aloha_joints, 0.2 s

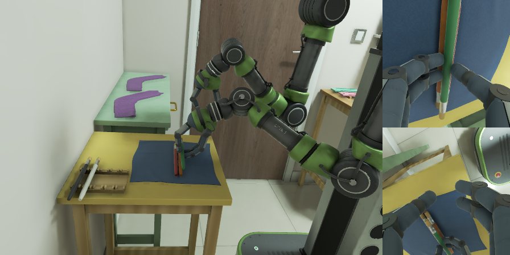R joints -11 -1 136 -18 -98 -160, 445 -185 109, 0 0 -100, -96 30 0, 23, tips 0 -21 145, 12 19 146, -12 19 146. L joints -39 -1 114 -41 -60 -138, 525 -6 41, 43 0 -90, 90 0 43, 7, tips 0 13 145, 12 -11 146, -12 -11 147. Torso joints 528. Base. Camera 580 752 465, -9 -91 -41, -100 6 8
[-0.674, -0.016, 1.983, -0.717, -1.049, -2.413, 0.05, 0.000, 0.013, 0.145, 0.012, -0.011, 0.146, -0.012, -0.011, 0.147, -0.187, -0.009, 2.375, -0.308, -1.717, -2.800, 0.19, 0.000, -0.021, 0.145, 0.012, 0.019, 0.146, -0.012, 0.019, 0.146, 0.528, 0.000, 0.000, 0.000]

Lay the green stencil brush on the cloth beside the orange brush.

[-0.706, -0.039, 1.954, -0.766, -1.028, -2.346, 0.00, 0.000, 0.005, 0.142, 0.012, -0.004, 0.144, -0.012, -0.004, 0.144, -0.187, -0.009, 2.375, -0.308, -1.716, -2.800, 0.19, 0.000, -0.021, 0.146, 0.012, 0.020, 0.146, -0.012, 0.020, 0.146, 0.528, 0.000, 0.000, 0.000]
